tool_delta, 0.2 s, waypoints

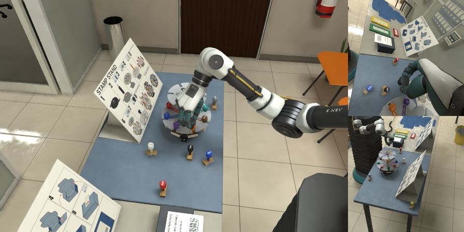R 51 664 637, 0 100 0, -68 0 -73, 25, tips 15 28 124, 24 68 125, 6 68 125, -11 43 56, -22 41 51. Base. Camera 888, -1 71 71, 100 1 0

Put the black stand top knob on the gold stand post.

R462464461500500505485t503530488i498484495m499485494r500500500l501499501 B500500500
